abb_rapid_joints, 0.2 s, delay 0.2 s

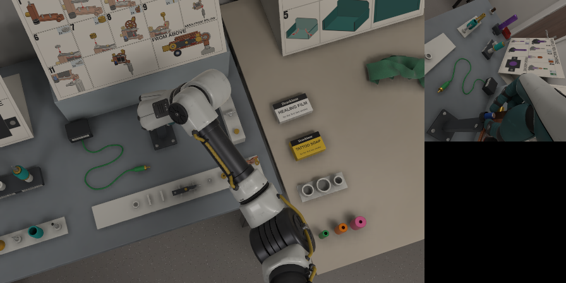R joints 32 36 74 63 -79 -73, 560 -429 182, 27 -12 -96, 52 86 4, 4, tips 16 33 124, 16 61 125, 7 44 64, -10 42 57, -22 41 52. Torso joints 451. Base. Camera 200 -209 1327, 19 -22 -96, -75 -66 0
MoveAbsJ [31.7,36.2,73.6,62.6,-78.8,-72.5], vmax, fine, tool0;
g_MoveTo 4.2;
Set_thumb [15.6,33.3,123.7];
Set_index [16.2,60.6,125.4];
Set_middle [6.8,44.3,64.0];
Set_ring [-10.5,42.0,57.3];
Set_little [-22.1,41.2,51.9];
Set_torso [451.1];
Set_base [0.0,0.0,0.0];

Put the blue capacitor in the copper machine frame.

MoveAbsJ [32.0,35.8,76.8,59.8,-80.7,-70.2], vmax, fine, tool0;
g_MoveTo 6.5;
Set_thumb [15.0,31.7,124.2];
Set_index [15.7,61.5,125.3];
Set_middle [6.8,43.8,71.0];
Set_ring [-10.1,40.3,62.8];
Set_little [-21.6,39.7,56.9];
